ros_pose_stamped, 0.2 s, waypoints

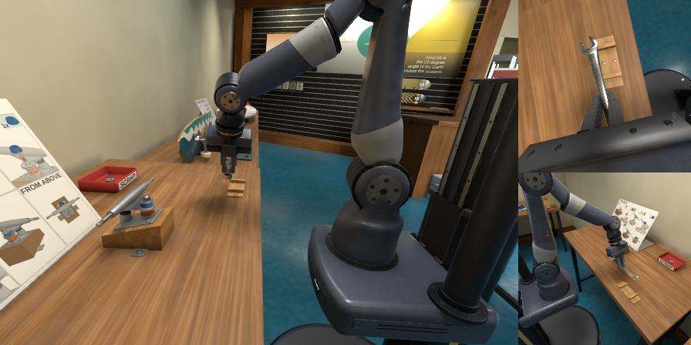R 401 -149 101, 5 -41 -91, -100 -10 -1, 13. Base. Camera 319 515 323, -1 -95 -33, -100 -2 7
pose: {position: {x: 0.4009, y: -0.1487, z: 0.1008}, orientation: {x: 0.724, y: -0.657, z: 0.161, w: 0.137}}
gripper: {position: 0.0135}
base: {forward: 0.0000, left: 0.0000, turn_left: 0.000}

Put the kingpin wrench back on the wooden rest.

pose: {position: {x: 0.3924, y: -0.1891, z: 0.0715}, orientation: {x: 0.709, y: -0.672, z: 0.159, w: 0.145}}
gripper: {position: 0.0003}
base: {forward: 0.0000, left: -0.0001, turn_left: 0.000}
